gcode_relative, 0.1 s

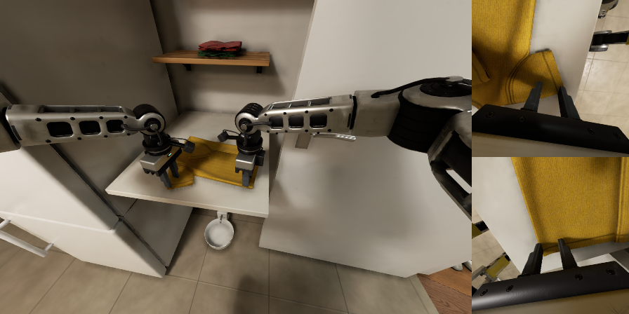R 470 -24 884, 0 -1 -100, 96 -26 0, 31. L 461 220 882, 0 0 -100, -96 26 0, 32. Base. Camera 125 3 1265, 76 2 -65, 3 -100 0

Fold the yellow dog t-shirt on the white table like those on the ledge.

T1 G91 G1 X0.3 Y0.1 Z-1.7
T2 G91 G1 X0.3 Y-0.4 Z-3.1
